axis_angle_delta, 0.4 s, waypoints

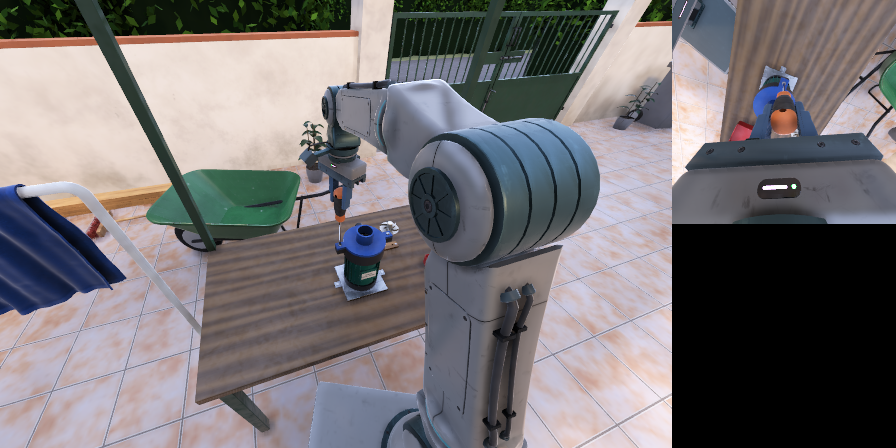R 498 208 382, 1 3 -100, 64 77 3, 31. Base. Head 7 42. Camera 6 160 750, 73 9 -67, 12 -99 0

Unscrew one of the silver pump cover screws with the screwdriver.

position: -0.1 -0.3 -0.3; rotation: -0.01 0.00 1.00 57.6; gripper: 2.2
base: 0.0 0.0 0.0
head: -0.1 0.0
